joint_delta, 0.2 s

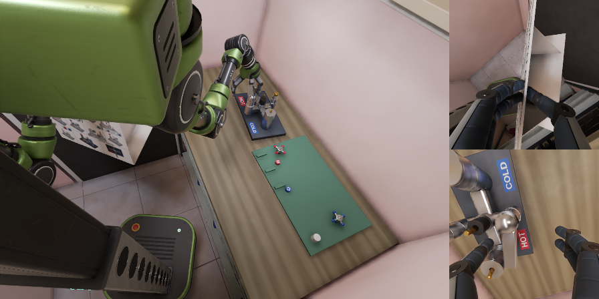R joints 15 30 79 -36 -90 -121, 630 -440 992, 0 0 -100, -16 99 0, 100, tips 0 -59 146, 12 58 147, -12 58 147. L joints -8 -4 142 -5 -103 160, 406 223 1072, -4 29 -96, 94 -32 -13, 0, tips 0 7 144, 12 -6 146, -12 -7 146. Torso joints 702. Base. Camera -175 -321 1671, 56 -4 -82, 5 -100 8

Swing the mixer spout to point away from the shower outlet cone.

R500479512534554441509t500495500i500505500m500505500 L499501501499499500500t500475485i500522487m500523487 B500500500
